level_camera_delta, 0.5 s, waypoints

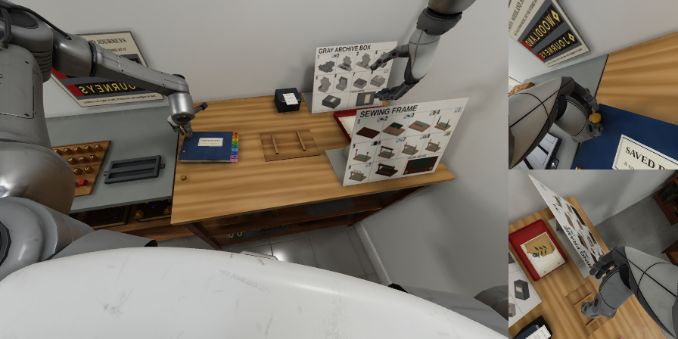R 369 275 488, -27 76 59, 46 64 -62, 60, tips 12 13 134, 25 88 135, 7 89 136, -11 89 131. L -311 573 560, 1 100 1, 76 0 -65, 27, tips 15 -30 134, 26 -73 135, 6 -74 135, -11 -46 61. Base. Head 9 57. Camera 1511, 0 84 54, 100 0 0

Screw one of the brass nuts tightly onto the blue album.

R500500500500500500499t500500500i500500500m500500500r500500500 L500498502499374500505t500504500i499498500m501499500r500502509 B500500500
